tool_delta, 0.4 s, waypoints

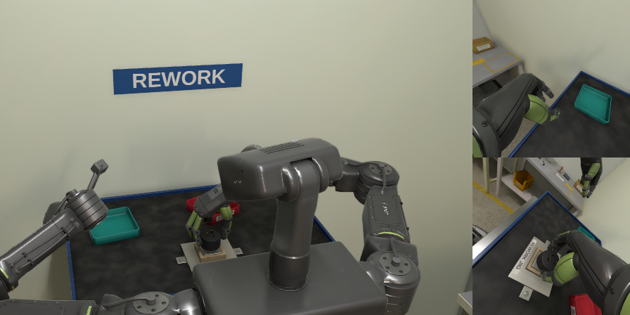R -17 805 1139, 1 100 0, -94 1 -34, 48, tips 15 15 124, 23 79 125, 6 79 125, -10 40 66, -21 39 59. L -321 735 1059, 16 79 59, 97 0 -26, 14, tips 15 -27 124, 15 -68 125, 6 -44 74, -10 -40 66, -21 -39 59. Base. Camera 867, 3 45 89, 100 -6 0

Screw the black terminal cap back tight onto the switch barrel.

R499500500500500402499t501499500i500500500m501500500r500500499l500500500 L500499500500500500501t500500500i501500500m500500500r500500500l500500500 B500500500
